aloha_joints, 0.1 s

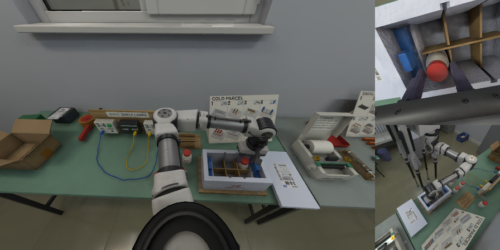R joints -17 90 92 117 -89 -88 -97, 565 -293 108, 0 -1 -100, 7 100 -1, 49. Torso joints 663. Base. Camera 252 -2 659, 72 -2 -70, -3 -100 0
[-0.289, 1.567, 1.603, 2.042, -1.548, -1.539, -1.687, 0.45, 0.663, 0.000, 0.000, 0.000]

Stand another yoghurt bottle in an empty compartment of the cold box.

[-0.319, 1.596, 1.546, 2.058, -1.599, -1.576, -1.673, 0.53, 0.665, 0.000, 0.000, 0.000]
